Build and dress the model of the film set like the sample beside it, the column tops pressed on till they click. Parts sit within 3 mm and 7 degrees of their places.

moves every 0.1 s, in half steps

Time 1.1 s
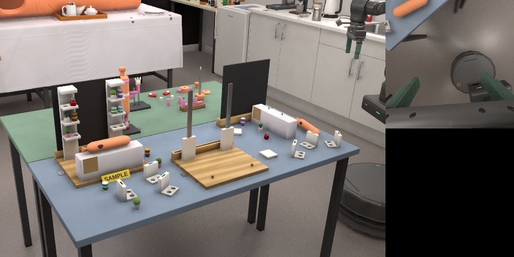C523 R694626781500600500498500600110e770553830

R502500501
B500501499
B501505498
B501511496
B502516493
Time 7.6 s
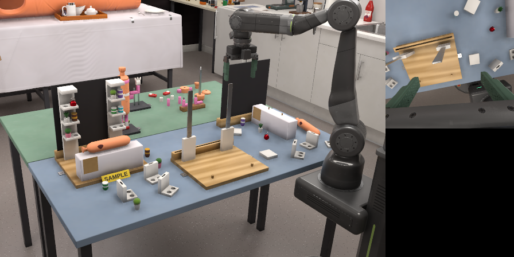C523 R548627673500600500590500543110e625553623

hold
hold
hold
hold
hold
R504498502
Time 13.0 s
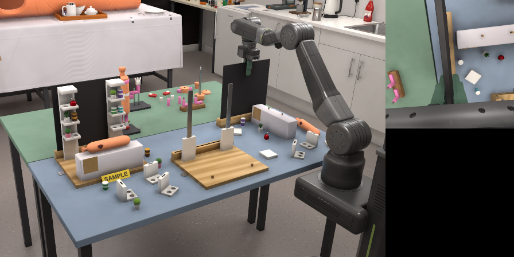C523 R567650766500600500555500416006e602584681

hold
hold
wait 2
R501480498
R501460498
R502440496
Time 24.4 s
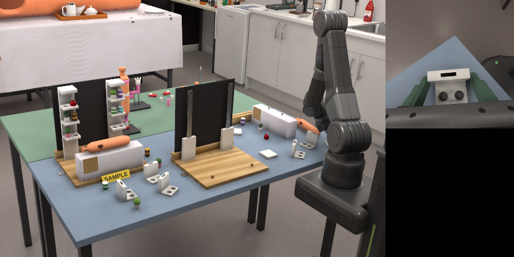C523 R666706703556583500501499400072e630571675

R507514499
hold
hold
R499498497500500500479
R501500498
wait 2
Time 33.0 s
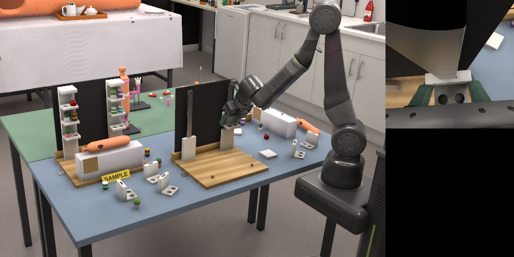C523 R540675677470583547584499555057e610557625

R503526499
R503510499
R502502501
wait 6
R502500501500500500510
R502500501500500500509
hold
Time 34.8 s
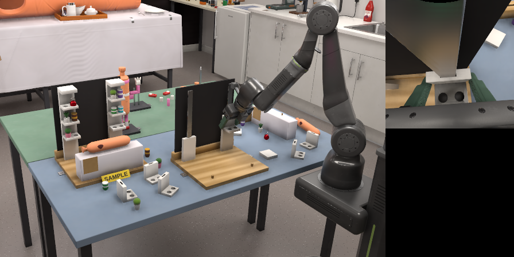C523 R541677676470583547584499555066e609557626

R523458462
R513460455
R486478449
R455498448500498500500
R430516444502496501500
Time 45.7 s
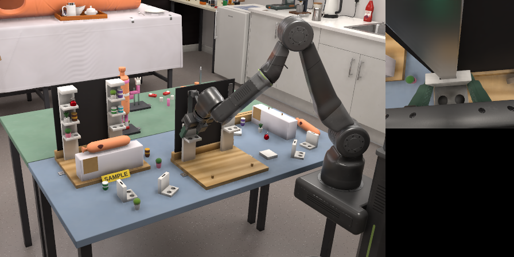C523 R500678651468580550584500554061e584569614

hold
R502498501
hold
R505492496
R512480486
R520466472
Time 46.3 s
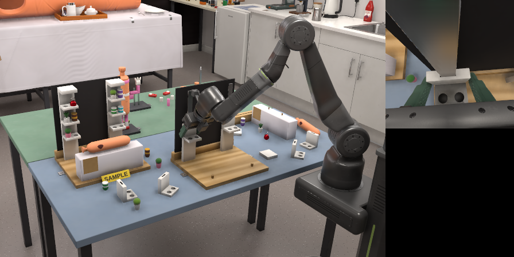C523 R500677650468580550584500554066e586568613

R525456461
R513460455499498497500
R492476455497492494500
R464498453493488492500
R438514451491482488500
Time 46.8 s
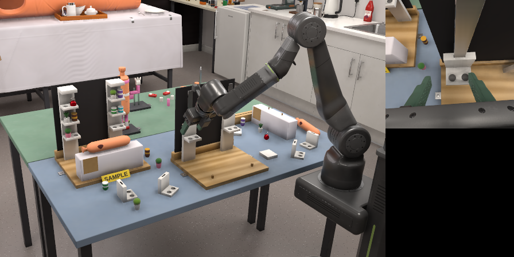C523 R500670638468583546581498559066e590565608

R426524456489482487500
R429528475487486491500
R438540496488488493500
R445558513489486494500
R449572523489482494464
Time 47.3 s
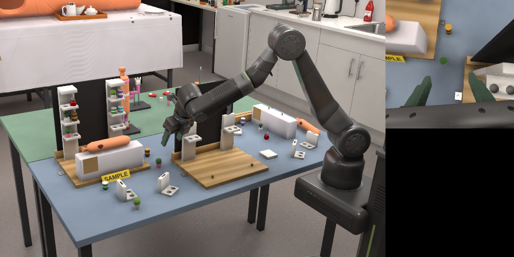C523 R482680633471590533572498570066e575576608

R454578525491480495500
R465568522495480497500
R477550517496486498500
R488526509498492499500
R496510503
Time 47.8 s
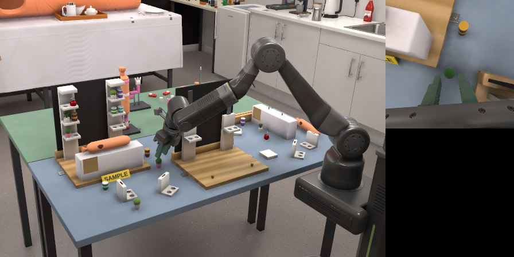C523 R473696638470592524561499579030e563587612

hold
hold
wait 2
R501508503
R498520504
R494532506
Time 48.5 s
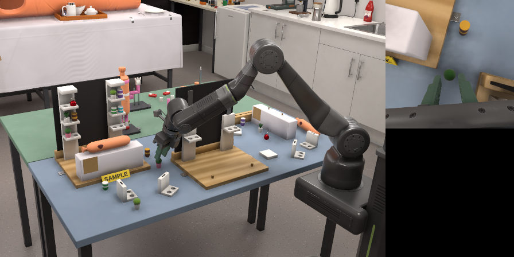C523 R472698638470592524561499579030e562588612

R493536508
R496532507
R498524504
R499512502499498502500
hold
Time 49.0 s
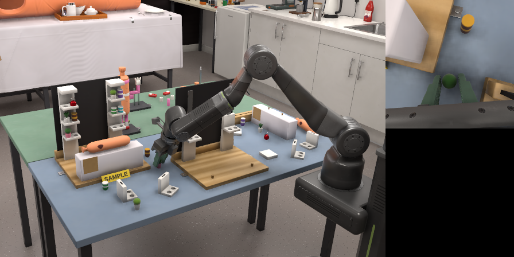C523 R471706640469592524560499580030e558593613

R503498499500500500500
R501498498500500500489
hold
hold
hold
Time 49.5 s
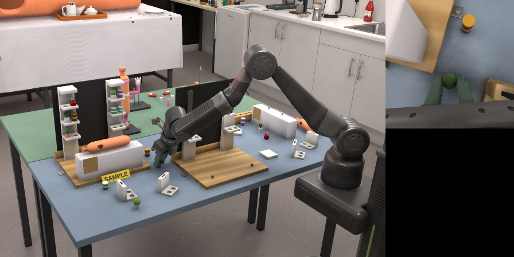C523 R471706640469592524560500580024e558593613

hold
hold
R503480499
R505462498
R514444487500502500500
R524432477500504500500
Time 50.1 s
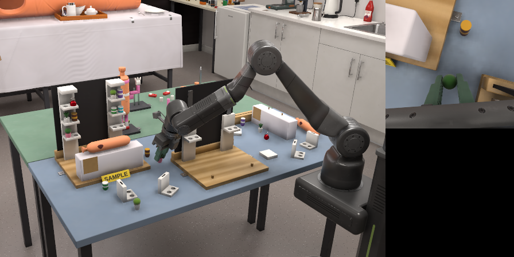C523 R472698638470592524561500579024e561589612

R541424470500506500500
R556420469500510500500
R567420477500516500500
R574424494500522500500
R577432517500526500500
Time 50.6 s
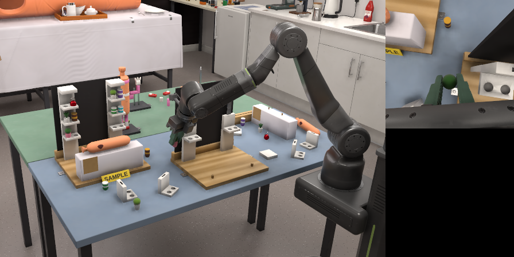C523 R488677633472592528571500570024e578573609

R577444535500530500500
R564462541498528499500
R547480539499522497500
R527502526501514498500
R514518512
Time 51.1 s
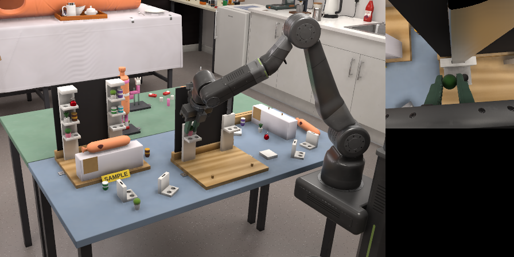C523 R501671642479592532583500555024e589566612

R505516503500502500500
hold
R502498501
R502498501
hold
R502502501
R500506500
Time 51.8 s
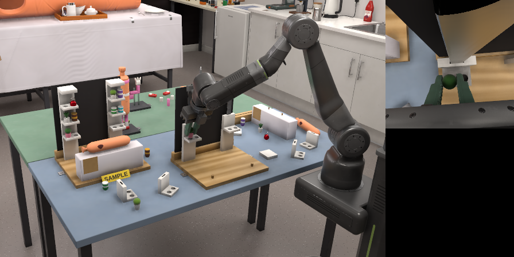C523 R501674642479592532584500554024e588567612

R500506500
R503504499
R504504500
R502506501
R502506501
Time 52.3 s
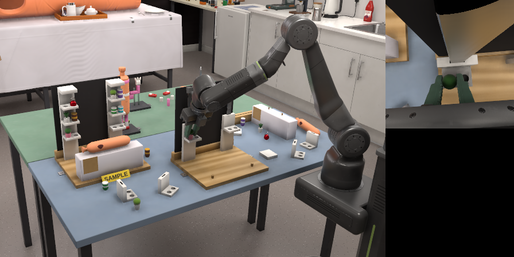C523 R501675642479592532584500554024e587567612

R502506501
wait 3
R503500499500500500510
R503500499500500500505
hold
hold
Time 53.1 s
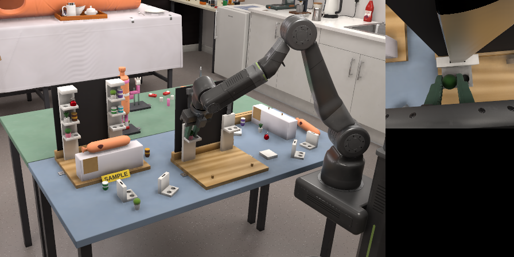C523 R501676642479592532584500554024e586568612

hold
hold
R504488497
R508472489
R518462483
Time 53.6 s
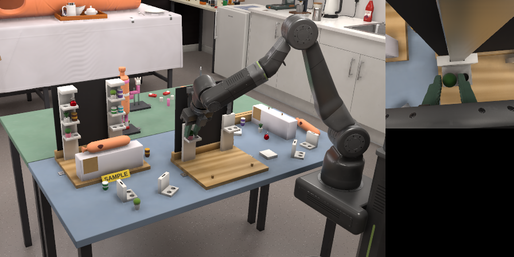C523 R502674641479592532584500554029e588567612

R529458479
R548474487
R571500500498502499500
R588518518496500500500
R596520536494498499500
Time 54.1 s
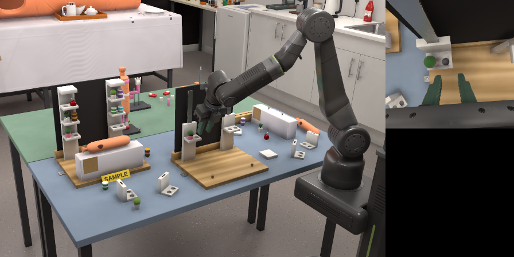C523 R516671640479593531584500554029e600560612

R597516552493498496500
R594512562492496493500
R589510566492494493540
R586506572492494493540
R584502577492496493540
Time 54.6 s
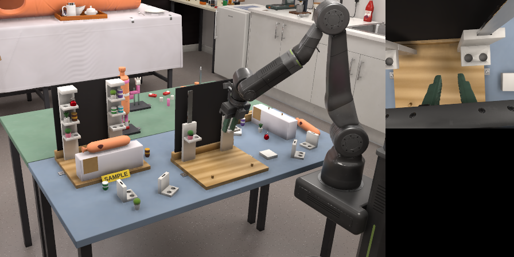C523 R541674657482596523581501558029e614555619

R580500579492494493540
R576500582490494493535
R575498584491494491500
R573498585493494492500
R572498586493494492500
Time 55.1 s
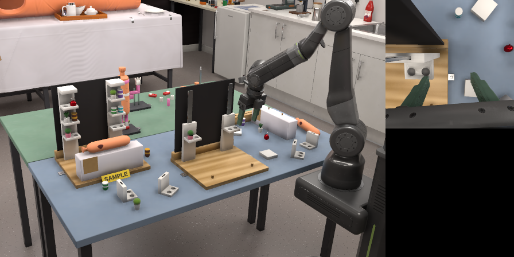C523 R561674679487598514578501563074e620554626

R571500588493496492500
R570500590493496492500
R567502591493496492500
R566504592493498492500
R563508593493502492500
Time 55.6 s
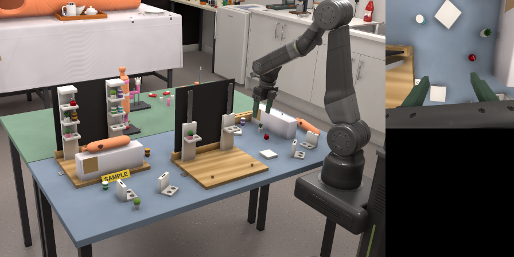C523 R579675703493600507576501565074e620557638

R563510593494502494500
R561512594496504495500
R557514597497506494500
R551518596497508494500
R545520593496510495500
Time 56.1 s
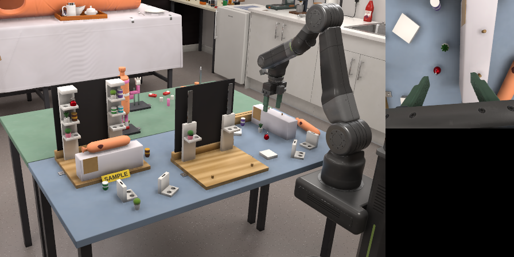C523 R594679728498600501578501562074e618563658

R537520579497512496500
R528516558499510497500
R516508534
R505502512502502501500
hold
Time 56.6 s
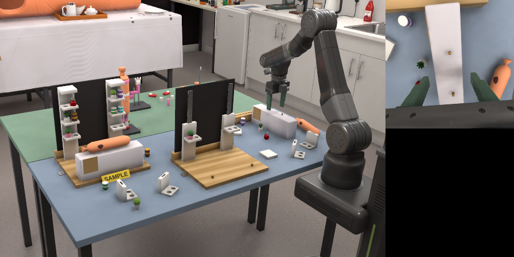C523 R601682742500600499582500557074e617569669

hold
hold
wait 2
R499500497
R497500496
hold
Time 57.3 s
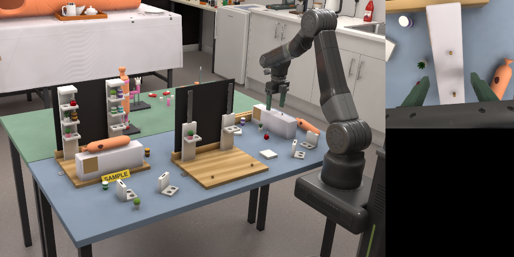C523 R600683742499600500583500556074e617569669

hold
hold
R501516498
R501536498
R501552498
R501556498
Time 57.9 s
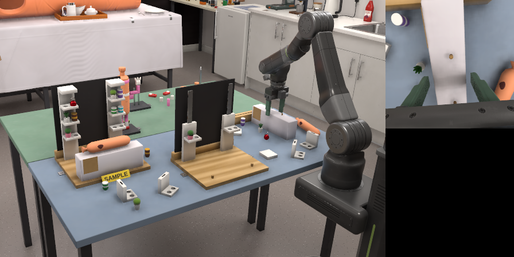C523 R600691742500600500583500556074e616572672

R501552498
R501540498
R499522497
R499506497
hold
R501498498500500500477
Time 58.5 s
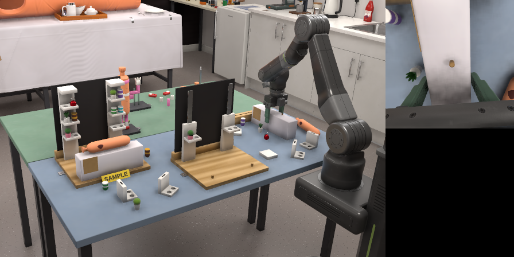C523 R600698742499600500583500556074e614575676

R501500498
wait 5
R501498498500500500492
hold
hold
R501480498
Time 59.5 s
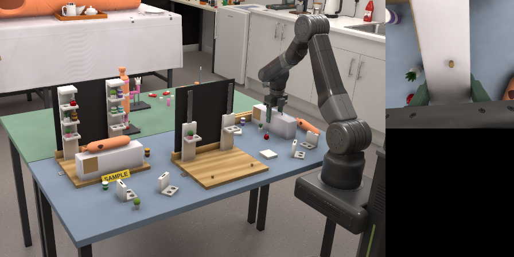C523 R600699742500600500583500556058e614576676

R501458494
R509440475497492496500
R514434453494482494500
R517436427492474493500
R515442408492468493500
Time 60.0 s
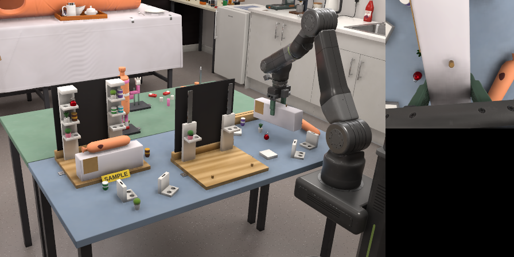C523 R603685733503600496576500566058e618567665

R509452396494466494500
R500460391494464494500
R492472389494464494500
R485482389496466495500
R480490389497468496500
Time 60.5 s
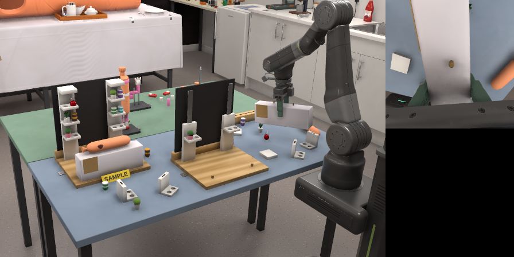C523 R603676707509599494553500585058e623557643

R473494390498468499500
R469500390497470501500
R468506392497470501500
R464510394499470502500
R459512394499472502500
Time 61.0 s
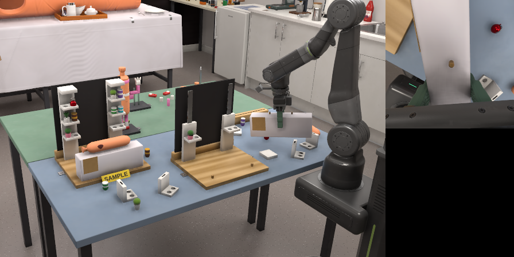C523 R594677675512599497524500597058e628553626

R457514395499472502500
R453516397498470504500
R447516401498468504500
R442516405498468504500
R434516408497466505500
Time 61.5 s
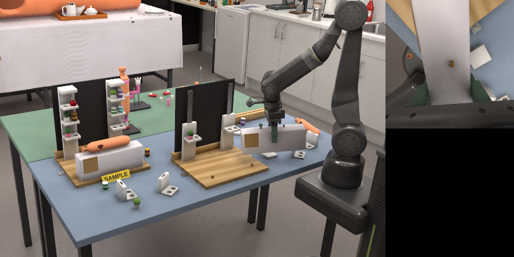C523 R581681649511599500496501600058e627552619

R427514413497464505500
R418514424497464505500
R410512435498464508500
R401510451497462510500
R398508466497462510500
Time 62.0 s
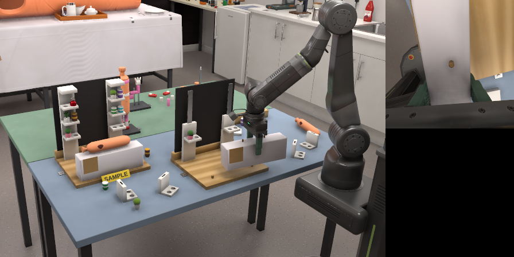C523 R560684630505600501462501593058e614555614

R409508483497470510500
R427510497498478508500
R455516503499486506500
R478524502
R496516500
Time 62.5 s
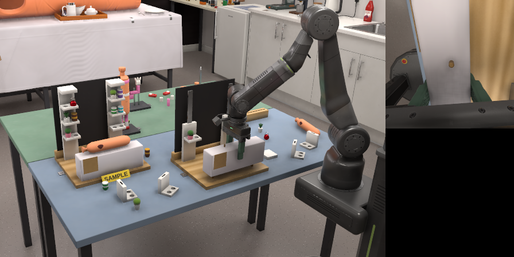C523 R543689627500600500446500584058e602560613

R500504500500500500500
hold
hold
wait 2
R504498502
hold
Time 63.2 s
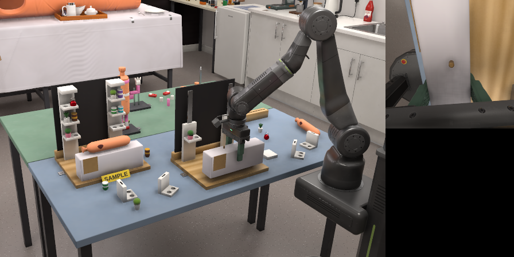C523 R543690628500600500446500584058e601560613

hold
R502498501
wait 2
R502502501
R502506501500498500500
R502506501
R502504501
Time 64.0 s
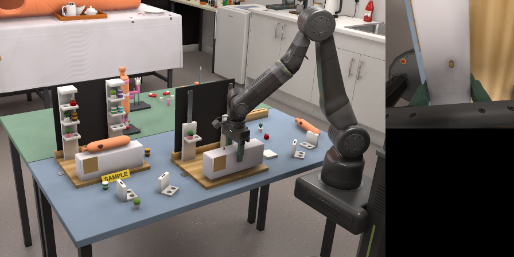C523 R543691628500600500445500584058e600560613

R502506501
R502506501
R502496501
hold
hold
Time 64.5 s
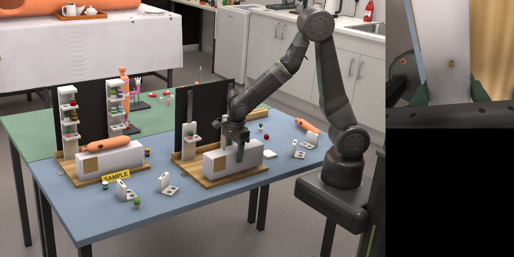C523 R543691628500600500445500584058e599561613

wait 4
R503496499
R503496499499500502500
hold
R502500501
hold
